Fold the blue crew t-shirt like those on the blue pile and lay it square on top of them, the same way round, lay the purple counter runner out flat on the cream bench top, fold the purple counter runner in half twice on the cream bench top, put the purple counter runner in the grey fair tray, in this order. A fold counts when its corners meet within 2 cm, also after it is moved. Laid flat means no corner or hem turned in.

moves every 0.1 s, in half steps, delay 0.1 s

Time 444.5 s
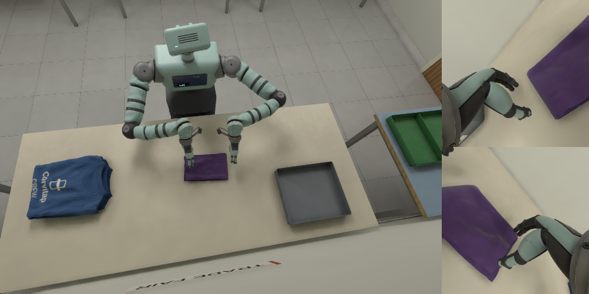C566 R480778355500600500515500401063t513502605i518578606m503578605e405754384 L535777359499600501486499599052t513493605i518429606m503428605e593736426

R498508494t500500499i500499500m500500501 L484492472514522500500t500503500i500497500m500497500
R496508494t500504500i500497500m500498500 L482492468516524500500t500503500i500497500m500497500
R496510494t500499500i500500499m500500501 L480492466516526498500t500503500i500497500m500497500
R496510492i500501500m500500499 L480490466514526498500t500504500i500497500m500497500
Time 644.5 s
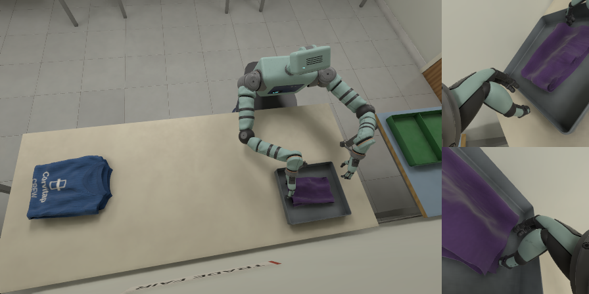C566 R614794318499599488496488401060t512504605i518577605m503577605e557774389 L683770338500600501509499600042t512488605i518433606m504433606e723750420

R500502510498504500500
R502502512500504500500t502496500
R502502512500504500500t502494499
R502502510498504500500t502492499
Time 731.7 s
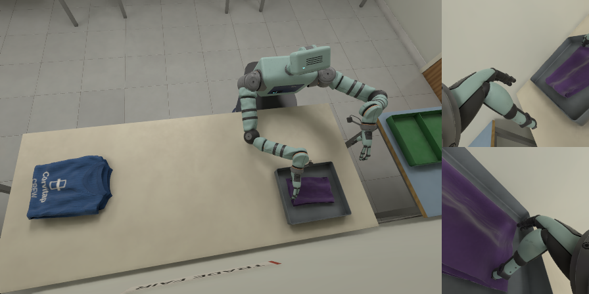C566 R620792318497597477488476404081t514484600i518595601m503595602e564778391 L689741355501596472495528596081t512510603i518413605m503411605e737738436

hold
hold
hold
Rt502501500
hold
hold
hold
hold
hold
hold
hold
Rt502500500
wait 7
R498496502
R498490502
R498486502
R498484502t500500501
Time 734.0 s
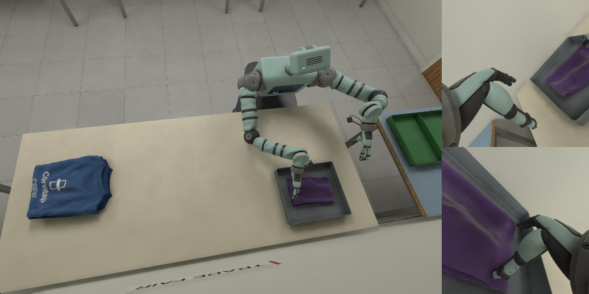C566 R620791318497597476488476404081t516484600i518595601m503595602e565778391 L689742355501596473495527596081t512510603i518413605m503411605e737738436

R498484502t498500500
R500484504t497500500
R506490504500498500500
R512496504502496500500
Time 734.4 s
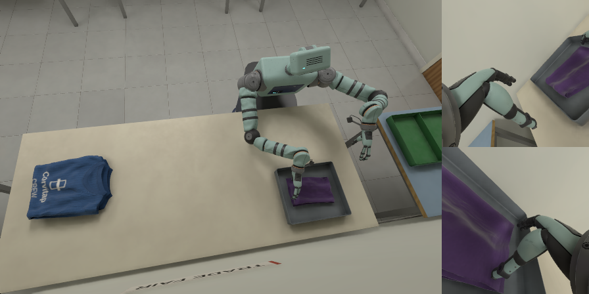C566 R620789318497597476488476404081t514484601i518595601m503595602e565777391 L689741355501596472495528596081t512510603i518413605m503411605e737738436

R520498504506492500500
R530496506508490500500
R534496506508490500500
R534496506508490500500
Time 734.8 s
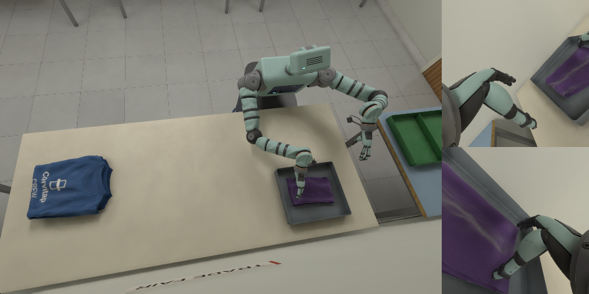C566 R626789319498598480494480402081t513484600i518595601m503595602e570774391 L689742355501596473495527596081t512510603i518413605m503411605e737738436

R534498506508490498500
R534498506508490498500
R532496506508490500500
R532496506508490500500e526472498
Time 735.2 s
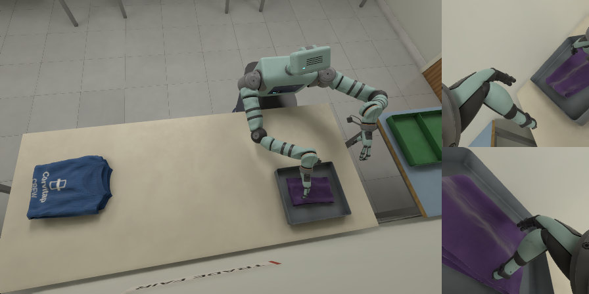C566 R634789320499599487501487401081t513484600i518595601m503595602e576771390 L689742355501596473495527596081t512510603i518413605m503411605e737738436

R532496506508490498500
R532496508508490498500
R524498506506492500500
R516498504504494500500
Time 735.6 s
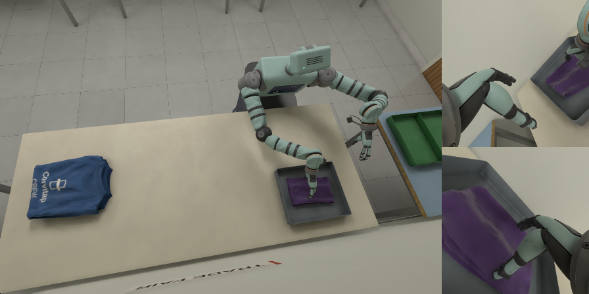C566 R641789321500600493508493401081t513484600i518595601m503595602e581766391 L689742355501596472495528596081t512510603i518413605m503411605e737738436

hold
R500496504
hold
hold
hold
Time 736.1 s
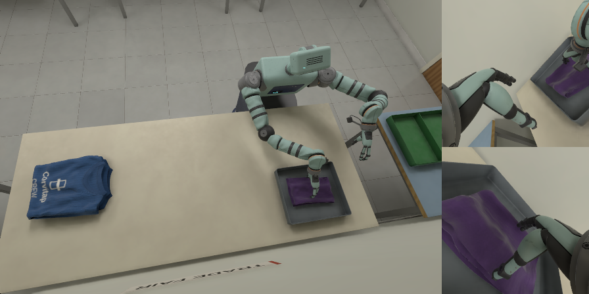C566 R643789321500600494510494401081t513484600i518595601m503595602e582765391 L689742355501596473495527596081t512510603i518413605m503411605e737738436

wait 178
R498498502
R502500502
R506502502
R508502502502500500500
R510502504
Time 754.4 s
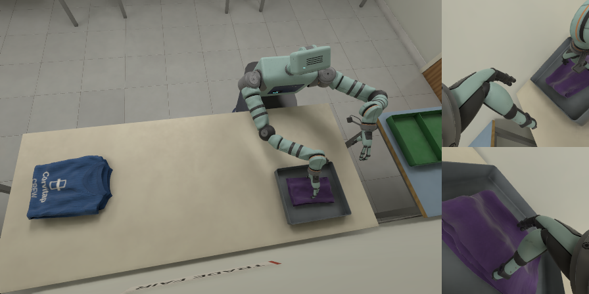C566 R644790321500600495510495401081t513484600i518595601m503595602e583765391 L689742355501596473495527596081t512510603i518413605m503411605e737738436

R508504504
R506506502
R506506502
R504506502
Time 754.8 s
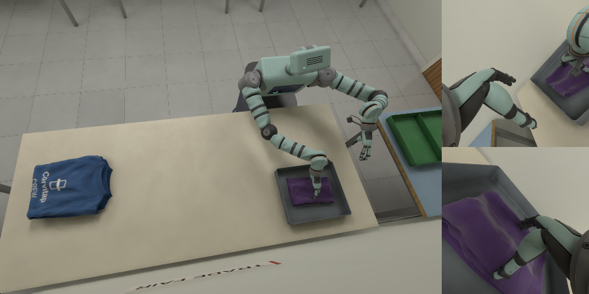C566 R647792321500600495510495401081t513484600i518595601m503595602e586764392 L689742355501596473495527596081t512510603i518413605m503411605e737738436

R502508502502500500500
R500508504
R498508504
R496506502
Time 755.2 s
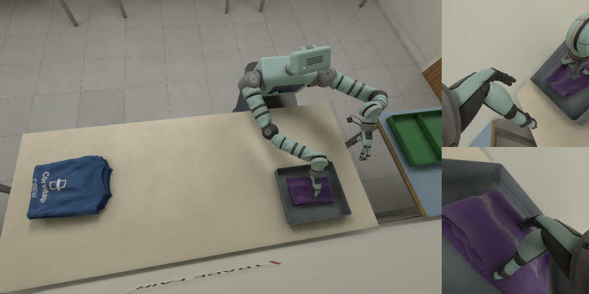C566 R648795321500600496510496401081t513484600i518595601m503595602e587764392 L689742355501596473495527596081t512510603i518413605m503411605e737738436

R496504502502500500500
hold
R498502504
hold
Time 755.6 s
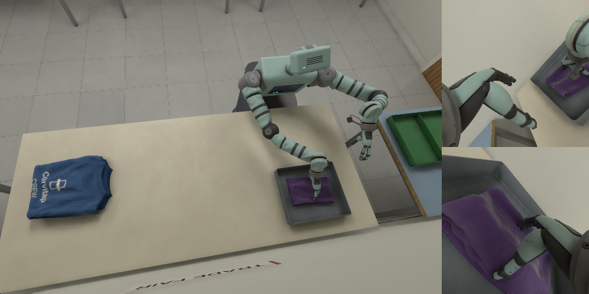C566 R648795321500600498510498401081t513484600i518595601m503595602e588763393 L689742355501596473495528596081t512510603i518413605m503411605e737738436

hold
R500502504
hold
R500500504
R502502504
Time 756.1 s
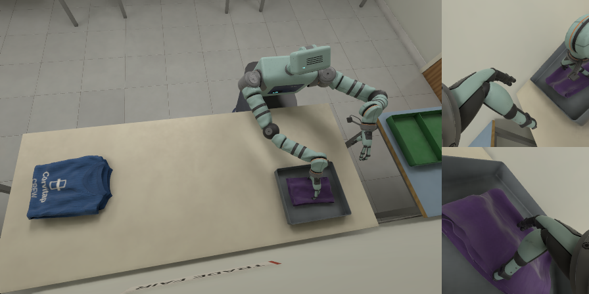C566 R648795321500600498510498401081t512484600i518595601m503595602e588763393 L689742355501596473495528596081t512510603i518413605m503411605e737738436

R502502504t501500500
hold
R502502504t503500500
hold
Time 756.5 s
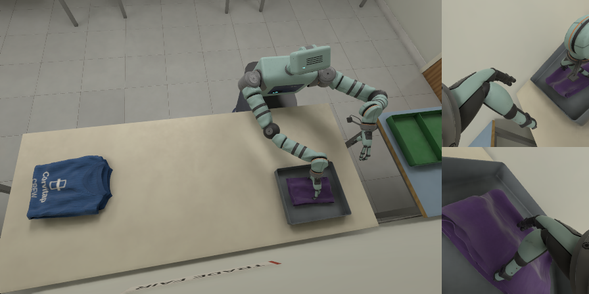C566 R649795321500600498510498401081t510484600i518595601m503595602e589762393 L689742355501596472495528596081t512510603i518413605m503411605e737738436

Rt504500500m501500500
Rt505501500
hold
Rt505501501
Rt505501501
hold
hold
hold
Rt505501501
hold
hold
Rm500499500
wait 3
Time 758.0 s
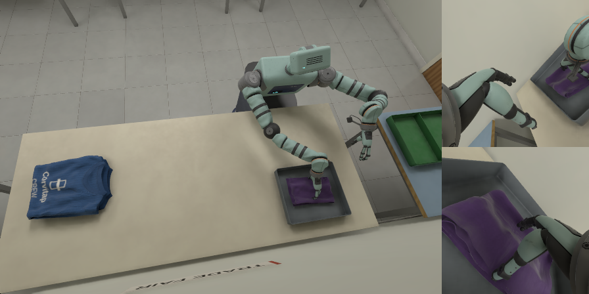C566 R649795321500600498511498401081t513484600i518595601m503595602e589762393 L689741355501596472495528596081t512510603i518413605m503411605e737738436

Rt503502501m499500500
hold
Rt503503501
hold
Rm500501500
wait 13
Rt502503501
hold
Rt502503500
hold
hold
Rm501500500
hold
hold
Rt501501501
hold
R496500502
Rm500499500
R494502502t502500501
R492500500
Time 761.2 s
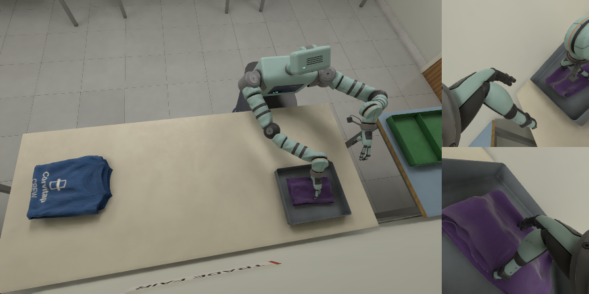C566 R649795321500600498511498401081t514485600i518595601m504595602e589762393 L689742355501596472495528596081t512510603i518413605m503411605e737738436

R492500500
R492502502498502500500t500501500m500501500
R492502502
R492502502t498501500
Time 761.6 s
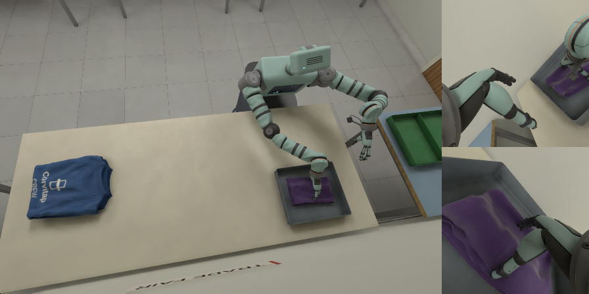C566 R648795320500600498510498401081t516483600i518595601m504595602e589763393 L689742355501596473495528596081t512510603i518413605m503411605e737738436

R492500502
R492500500
R490500500t496502501
hold
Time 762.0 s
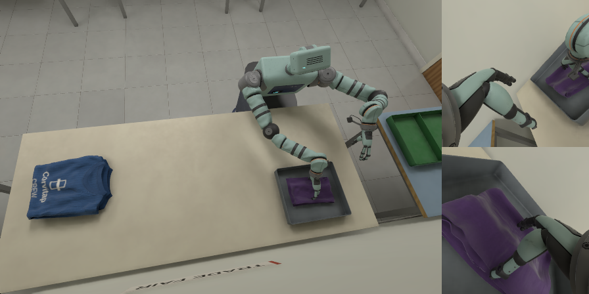C566 R648795320500600498510498400081t517483600i518595601m504596602e588763393 L689742355501596472495528596081t512510603i518413605m503411605e737738436

R492500502
Rt496502501
Rt495503501
R494500502500500500500
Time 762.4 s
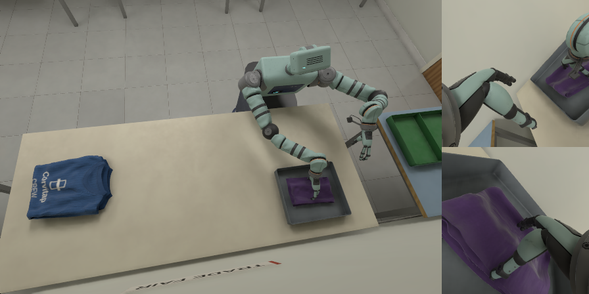C566 R647795320500600498509498400081t516483600i518595601m504596602e588763392 L689741355501596472495528596081t512510603i518413605m503411605e737738436

Rt495503500
Rm499500500
hold
hold
Rm500499500
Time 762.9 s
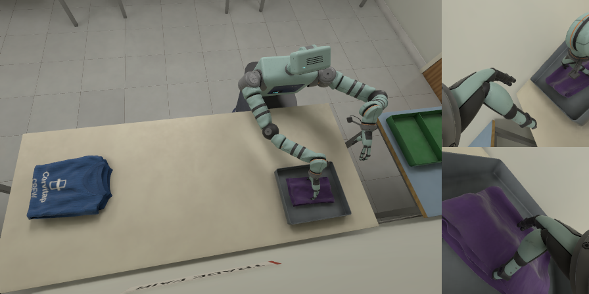C566 R647795320500600498509498400081t514484600i518595601m503595602e588763392 L689742355501596472495528596081t512510603i518413605m503411605e737738436

hold
Rt499501501
hold
hold
R496500502t499501500
hold
hold
Rt500501501m500501500
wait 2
Rt500501500
hold
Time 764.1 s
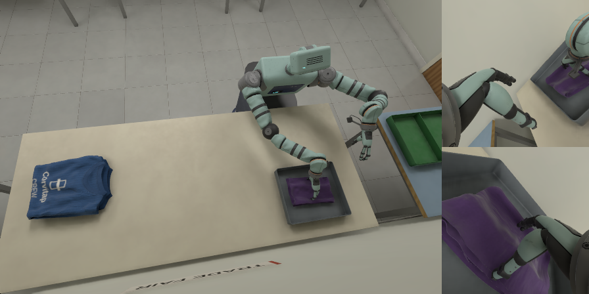C566 R646795320500600498509498400081t514484600i518595601m504595602e588763392 L689741355501596472495528596081t512510603i518413605m503411605e737738436

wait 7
Rt500500501
Rt500500501
hold
Rt500500499
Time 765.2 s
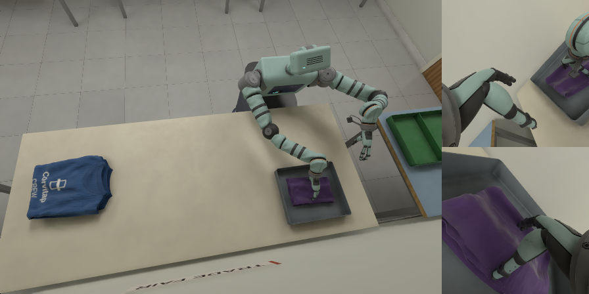C566 R646795320500600498509498400081t514484601i518595601m504595602e588763392 L689742355501596472495528596081t512510603i518413605m503411605e737738436

hold
hold
hold
hold
hold
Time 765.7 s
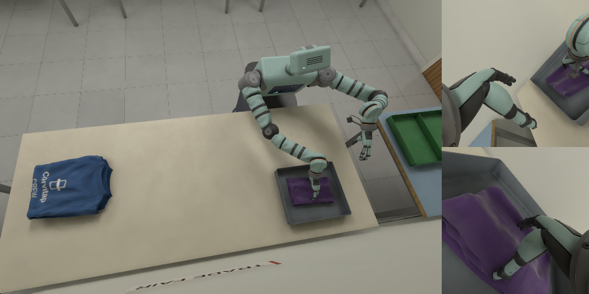C566 R646795320500600498510498400081t514483600i518595601m504595602e588763392 L689741355501596472495528596081t512510603i518413605m503411605e737738436

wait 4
Rt501500501
hold
Rm500499500
hold
hold
Rm500501500
Rt500500499
hold
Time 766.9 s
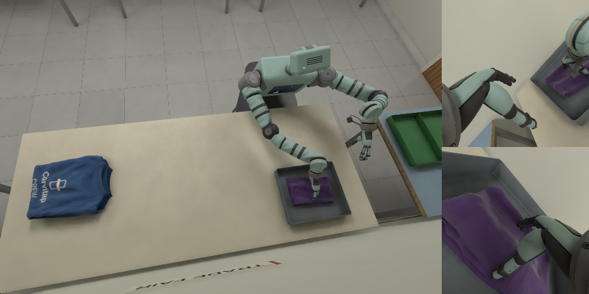C566 R646795320500600498509498400081t514484601i518595601m504595602e588763392 L689742355501596473495528596081t512510603i518413605m503411605e737738436

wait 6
Rt501501501m500499500
hold
hold
Rt502501500
hold
Rm499500500
hold
hold
hold
Rm500501500
Rt502501501
Rt502502501
hold
hold
hold
hold
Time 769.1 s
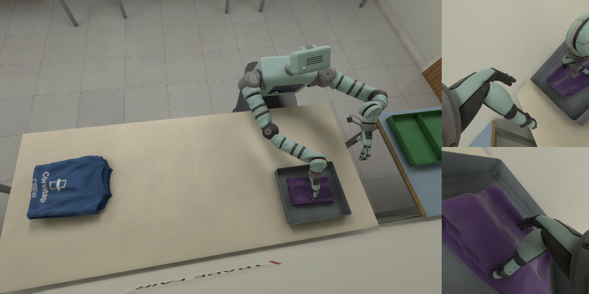C566 R646795320499600498510498400081t515484600i518595601m504595602e588763392 L689741355501596472495528596081t512510603i518413605m503411605e737738436

Rm501500501
hold
hold
hold
Rm500500499
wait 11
R498496502496502498500
R498492502
R496490504494500500500
R496488504494500500500
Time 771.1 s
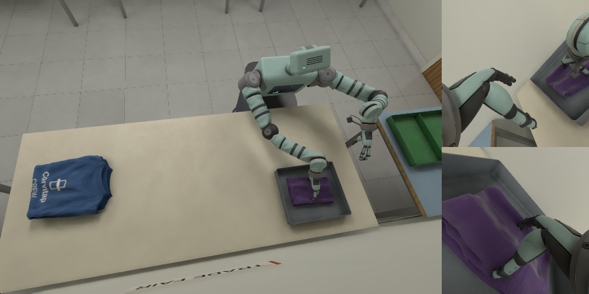C566 R647795320500600497509497400081t516485601i518595601m504595602e587764392 L689742355501596473495527596081t512510603i518413605m503411605e737738436

R496488504496500500500
R498488504496500498500t498499500
R496492506494500498500t497498500
R492494508494500500500
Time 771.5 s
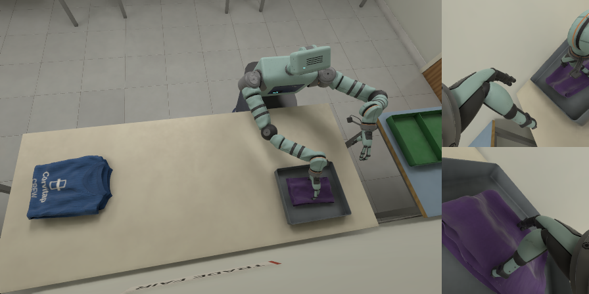C566 R646793320501600493509493401081t516485601i518595601m504595602e585765392 L689741355501596472495528596081t512510603i518413605m503411605e737738436

R490494508494500500500
R488494506492498500500
R488496508492498498500t499500499
R490496510492500498500
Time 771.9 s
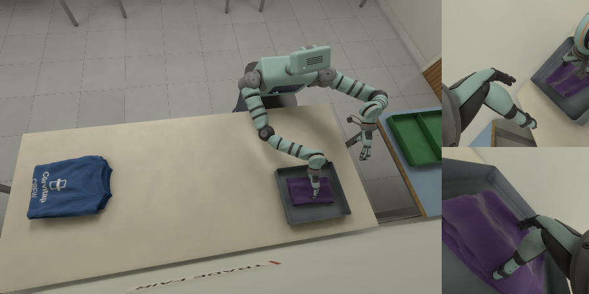C566 R645792320501599487510487401081t514483601i518595601m504595602e581769392 L689742355501596473495528596081t512510603i518413605m503411605e737738436

R490494508492500500500t499500500
R492494506
R494496504498500500500
hold
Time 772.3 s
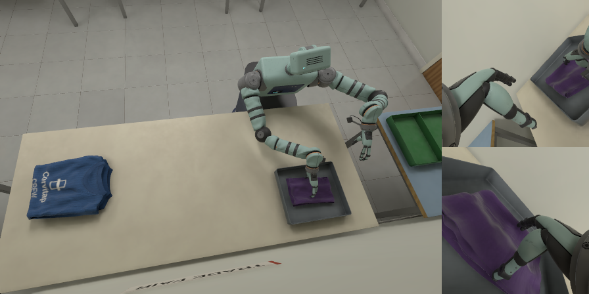C566 R643792321501599483510483402081t513483600i518595601m504595602e579771392 L689742355501596473495528596081t512510603i518413605m503411605e737738436

hold
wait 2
R500496502
hold
R498496502
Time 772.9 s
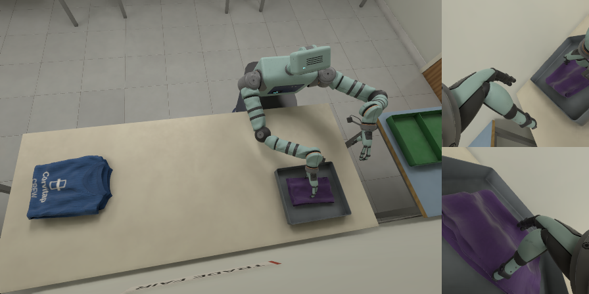C566 R643792321501598483510483402081t512483600i518595601m504595602e579771392 L689742355501596473495527596081t512510603i518413605m503411605e737738436

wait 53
R498500502
R498502502
R498504502
R498504502
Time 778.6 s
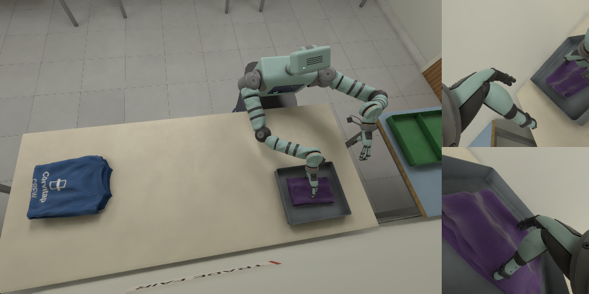C566 R643792321501598483510483402081t512483600i518595601m504595602e579771392 L689742355501596473495527596081t512510603i518413605m503411605e737738436

R498504502
R498504500t501501500
hold
hold
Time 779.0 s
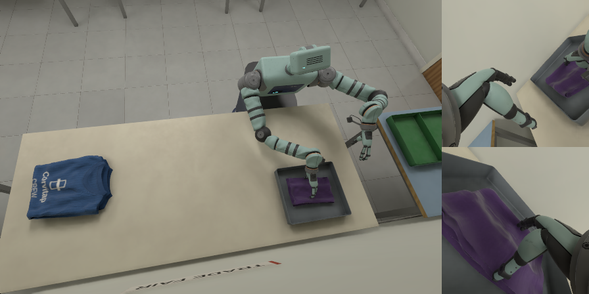C566 R643793321501599483510483402081t512483600i518595601m504595602e579771392 L689741356501596472495528596081t512510603i518413605m503411605e737738436

R498502502
hold
R500500502t502502500
hold
R502502502
R502500502
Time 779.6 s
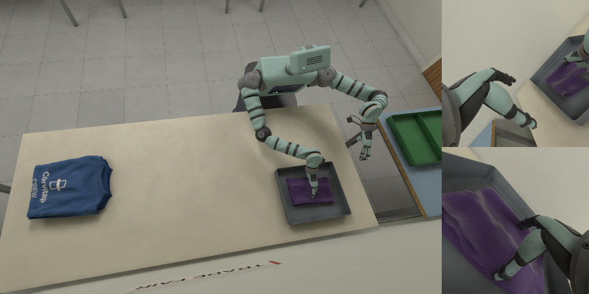C566 R644794321501599483510483402081t512484599i518595601m504595602e580771392 L689742355501596473495527596081t512510603i518413605m503411605e737738436

R502500502t503502501
R502500500t504501501
hold
R502500502
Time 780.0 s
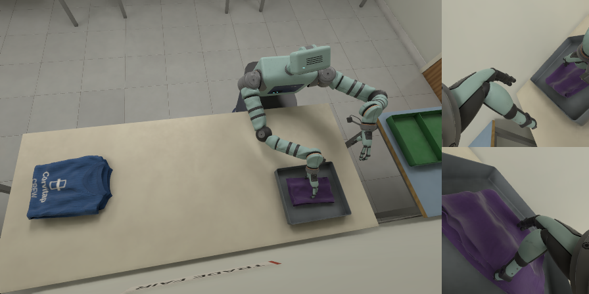C566 R645794321501599483510483402081t511484600i518595601m504595602e580771392 L689742355501596472495528596081t512510603i518413605m503411605e737738436

Rt504501501
hold
Rt505501501
hold
hold
Rt505501501
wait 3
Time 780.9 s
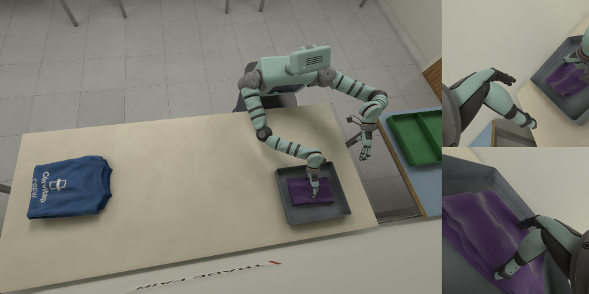C566 R645794321501599483510483402081t513484600i518595601m504595602e581770392 L689742355501596473495528596081t512510603i518413605m503411605e737738436

Rt506500500
hold
hold
hold
hold
hold
hold
hold
hold
hold
hold
hold
hold
Rt504500500
hold
hold
hold
hold
hold
hold
hold
hold
hold
Rt503500500
hold
hold
hold
hold
hold
hold
hold
hold
hold
hold
hold
hold
Rt503500500
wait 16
R500494502
R500488502t503501501
R498482502
R496478504t500501501e498486494
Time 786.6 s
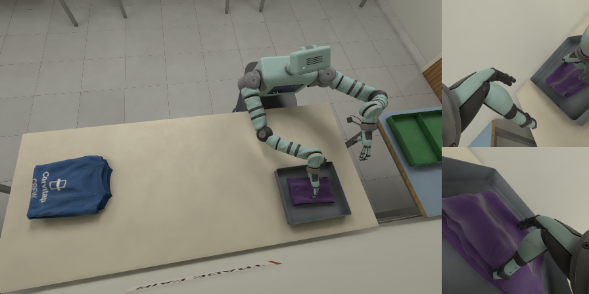C566 R645793321501599483510483402081t515484600i518595601m504595602e581770392 L689742355501596473495527596081t512510603i518413605m503411605e737738436

R496478504t498500500
R496482502
R490488502500502500500t498499499
R482494502500506500500
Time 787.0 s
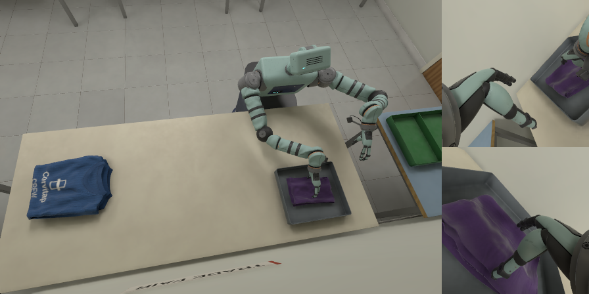C566 R645789321501598483510483402081t514484601i518595601m504595602e580768391 L689741355501596472495528596081t512510603i518413605m503411605e737738436

R472496502498510500500
R462496502498512500500
R458496500498514500500
R458498500498516500500
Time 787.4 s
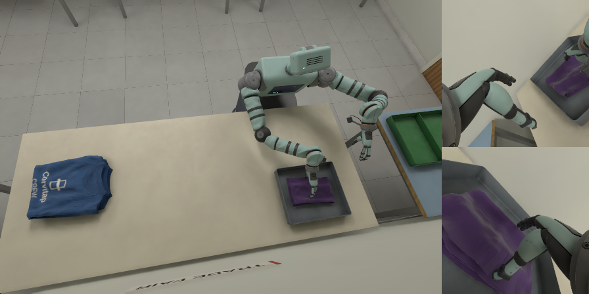C566 R638788320500598481502481402081t513484600i518595601m504595602e576771391 L689742355501596473495527596081t512510603i518413605m503411605e737738436

R460498502498516500500
R458498502498514500500
R458496500498514500500
R458496500500516500500
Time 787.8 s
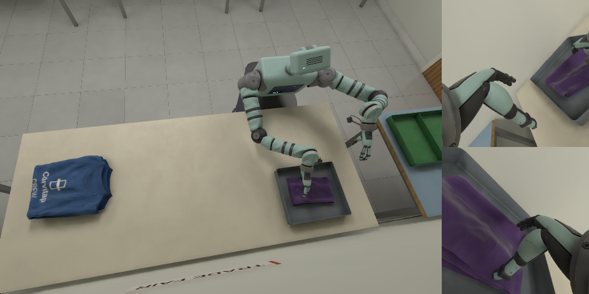C566 R630789320498598480491480402081t513484600i518595601m504595602e572774391 L689742355501596473495528596081t512510603i518413605m503411605e737738436

R460496500500516500500
R462498502498514502500e484502498
R468496502498510502500e486500498
R478496500500508500500
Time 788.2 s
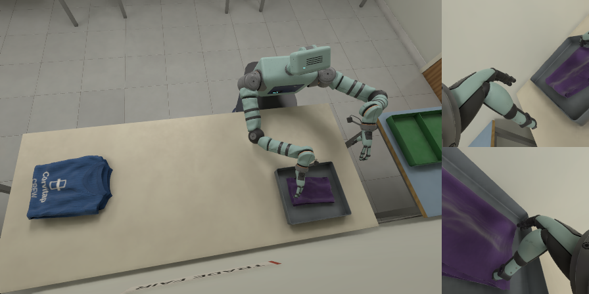C566 R622789320496598480481479404081t513484600i518595601m504595602e570776391 L689742355501596473495527596081t512510603i518413605m503411605e737738436

R488500502
R494506504498502500500
R498508502
R498508502
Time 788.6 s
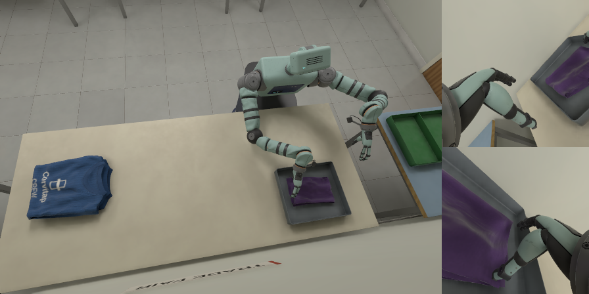C566 R619790319495598479477478405081t513484600i518595601m504595602e569777392 L689742355501596473495527596081t512510603i518413605m503411605e737738436

R498508504
R498508504498502500500
R498508502
R498506502
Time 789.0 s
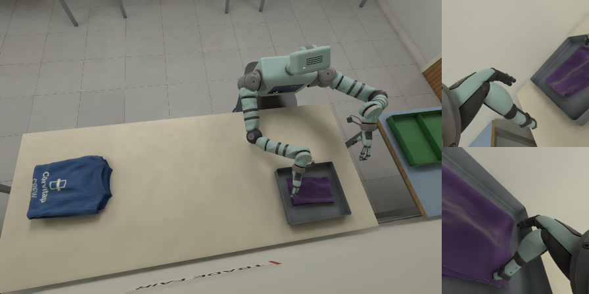C566 R619792319494597478476478405081t513484600i518595601m504595602e568778392 L689742355501596473495527596081t512510603i518413605m503411605e737738436

hold
Rt500501501
R498500502
R496500500
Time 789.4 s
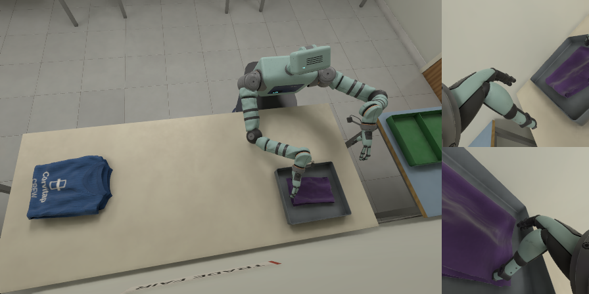C566 R619793319495598479476478405081t513483600i518595601m504595602e568778392 L689742355501596472495528596081t512510603i518413605m503411605e737738436

hold
R496500498
R494500496
R494500496498498502500
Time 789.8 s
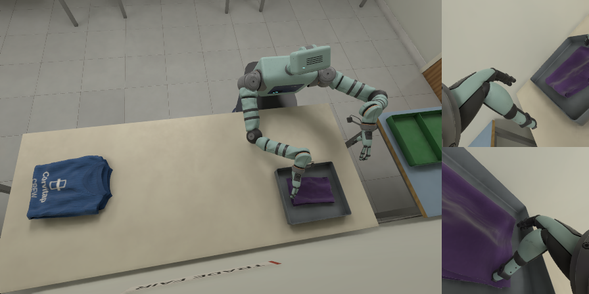C566 R619793319495598479476478405081t513482600i518595601m504595602e568778392 L689742355501596472495528596081t512510603i518413605m503411605e737738436

R494500498t499504501
R494500496
R494500496
R494500496t499504501
